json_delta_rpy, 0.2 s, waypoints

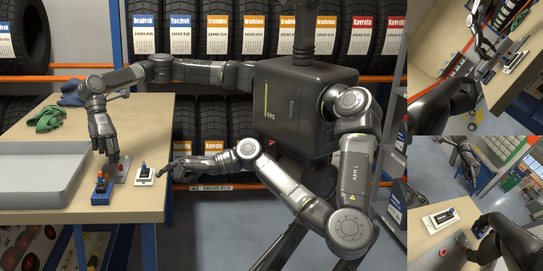R 541 -252 82, 0 1 -100, 6 100 0, 45, tips 15 19 124, 24 80 126, 6 78 125, -10 40 66, -21 39 59. L 440 0 61, 55 -17 -82, -62 58 -53, 0, tips 32 -78 95, 29 -110 122, 5 -40 64, -10 -38 59, -22 -37 55. Base. Camera 858 811 580, -49 -79 -37, -85 52 1

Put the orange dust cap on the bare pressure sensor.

{"right": {"position": {"x": 13.6, "y": -8.4, "z": -16.0}, "rotation": {"roll": -0.1, "pitch": -0.4, "yaw": -1.5}, "grip": 0.28, "thumb": {"thumb_x": 0.0, "thumb_y": 8.0, "thumb_z": 0.0}, "index": {"index_x": 0.0, "index_y": -11.9, "index_z": 0.0}, "middle": {"middle_x": 0.0, "middle_y": -11.0, "middle_z": 0.0}, "ring": {"ring_x": -0.1, "ring_y": -0.1, "ring_z": 0.0}, "little": {"little_x": 0.3, "little_y": 0.0, "little_z": 0.0}}, "left": {"position": {"x": -0.7, "y": -0.3, "z": -0.5}, "rotation": {"roll": 0.1, "pitch": -0.4, "yaw": -0.3}, "thumb": {"thumb_x": -0.1, "thumb_y": 0.0, "thumb_z": -0.1}, "index": {"index_x": 0.0, "index_y": -0.1, "index_z": 0.0}, "middle": {"middle_x": 0.0, "middle_y": -0.1, "middle_z": 0.8}, "ring": {"ring_x": -0.1, "ring_y": -0.5, "ring_z": -0.2}, "little": {"little_x": 0.9, "little_y": -0.1, "little_z": 0.8}}, "base": {"forward": 0.8, "left": 0.5, "turn_left": 0.0}}
